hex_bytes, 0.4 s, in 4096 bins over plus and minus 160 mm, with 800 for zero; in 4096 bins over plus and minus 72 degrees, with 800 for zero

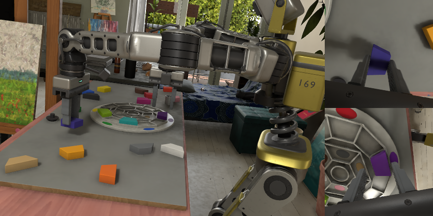R 39 294 1032, 0 100 0, 100 0 -8, 48. L -214 301 815, 1 100 0, -24 0 -97, 33. Base. Camera 1266, 4 29 96, 99 -12 0

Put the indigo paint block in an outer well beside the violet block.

A686D178B7F78049F18FFA6253874E7FA7FBB11B7A800800800
